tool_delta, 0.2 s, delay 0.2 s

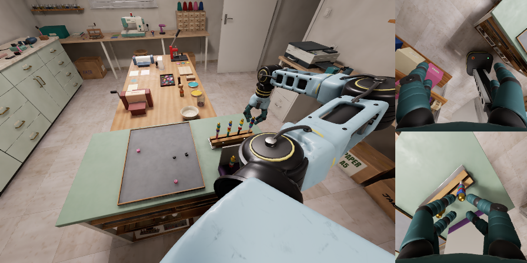R 275 460 532, -2 100 -3, 89 0 -46, 18, tips 18 -17 131, 19 17 131, -19 17 131, -19 -17 131. L -471 259 -136, 0 100 0, 58 0 81, 112, tips 19 66 131, 19 -66 131, -19 -66 131, -19 66 131. Base. Head -54 46. Camera 618, 0 72 70, 100 0 0

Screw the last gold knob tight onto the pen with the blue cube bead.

R509516499496500383501t500500500i500500500m500500500 L500500500500500500500 B500500500
